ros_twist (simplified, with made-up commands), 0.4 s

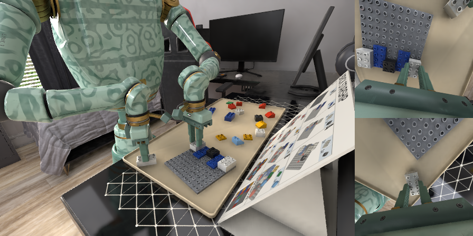R 303 -108 36, 0 0 -100, 83 -56 0, 24. L 382 51 47, 0 0 -100, -99 10 0, 24. Base. Camera 730 -322 372, -69 59 -42, 67 74 -7

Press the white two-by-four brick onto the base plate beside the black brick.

right_twist: {linear: {x: 0.000, y: 0.000, z: 0.000}, angular: {x: 0.00, y: 0.00, z: 0.00}}
right_gripper: {position: 0.001}
left_twist: {linear: {x: 0.000, y: 0.003, z: -0.037}, angular: {x: 0.00, y: 0.00, z: 0.00}}
left_gripper: {position: 0.001}
cmd_vel: {linear: {x: 0.000, y: 0.000}, angular: {z: 0.000}}
